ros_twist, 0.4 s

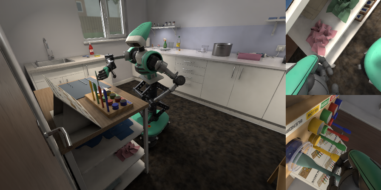R 584 194 1003, 96 11 -24, -12 99 -1, 2, tips 18 34 106, 19 56 108, 7 45 63, -10 43 56, -22 42 51. L 172 334 515, -43 0 -90, -90 0 43, 12, tips 17 -28 107, 18 -67 108, 6 -43 74, -10 -40 66, -22 -39 59. Base. Camera 669 1226 1347, -38 -80 -46, -90 44 -3

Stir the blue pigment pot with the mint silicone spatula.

right_twist: {linear: {x: -0.056, y: 0.011, z: 0.001}, angular: {x: 0.00, y: 0.00, z: 0.00}}
right_gripper: {position: 0.000}
right_thumb: {thumb_x: 0.000, thumb_y: 0.000, thumb_z: 0.000}
right_index: {index_x: 0.000, index_y: 0.000, index_z: 0.000}
right_middle: {middle_x: 0.000, middle_y: 0.000, middle_z: 0.000}
right_ring: {ring_x: 0.000, ring_y: 0.000, ring_z: 0.000}
right_little: {little_x: 0.000, little_y: 0.000, little_z: 0.000}
left_twist: {linear: {x: 0.000, y: 0.000, z: 0.000}, angular: {x: 0.00, y: 0.00, z: 0.00}}
left_gripper: {position: 0.012}
left_thumb: {thumb_x: 0.000, thumb_y: 0.000, thumb_z: 0.000}
left_index: {index_x: 0.000, index_y: 0.000, index_z: 0.000}
left_middle: {middle_x: 0.000, middle_y: 0.000, middle_z: 0.000}
left_ring: {ring_x: 0.000, ring_y: 0.000, ring_z: 0.000}
left_little: {little_x: 0.000, little_y: 0.000, little_z: 0.000}
cmd_vel: {linear: {x: 0.000, y: 0.000}, angular: {z: 0.000}}
